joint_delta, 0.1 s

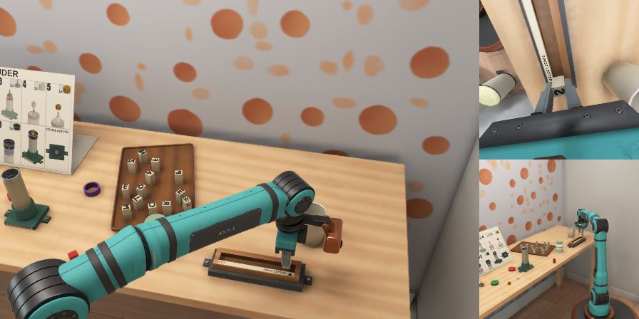R joints 83 5 93 0 82 46, 142 -644 87, -1 0 -100, 79 -62 0, 22. Camera -549 -185 1118, 69 -33 -65, -44 -90 -1

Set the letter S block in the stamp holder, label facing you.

R501502504500494499478
